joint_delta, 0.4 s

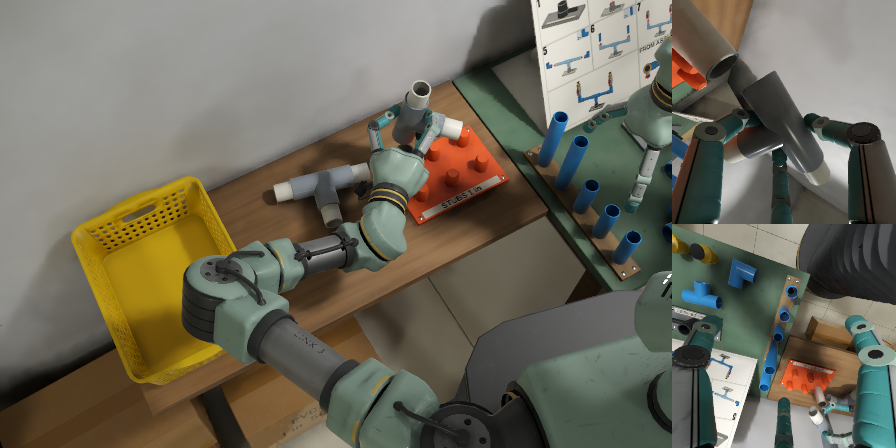R joints 101 46 -82 121 -118 124 124, 402 -199 240, 0 0 -100, 0 100 0, 142, tips 0 -82 147, 71 41 147, -71 41 147. L joints 78 41 -113 112 -26 -57 36, 611 68 161, 84 -54 -3, 54 83 17, 45, tips 0 33 145, 32 -16 147, -16 -16 144. Torso joints 341. Base. Camera -80 363 1223, 45 -10 -89, -27 -96 -3

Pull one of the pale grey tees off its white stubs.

R500500500501500500500500 L517338459486760183179485t500473489i463521479m526517481 B500500500
